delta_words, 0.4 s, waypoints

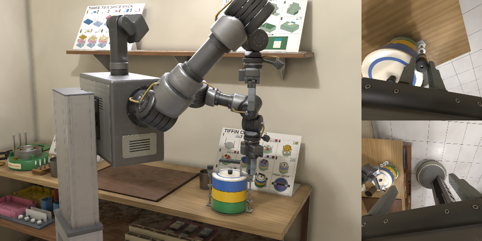R 236 200 1327, 0 100 0, -20 0 -98, 110. L 296 532 1631, 0 100 0, 35 0 -94, 26. Camera 715, 0 19 98, 100 0 0

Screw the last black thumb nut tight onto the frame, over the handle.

R right 0 L right 0 cw 43 close 26
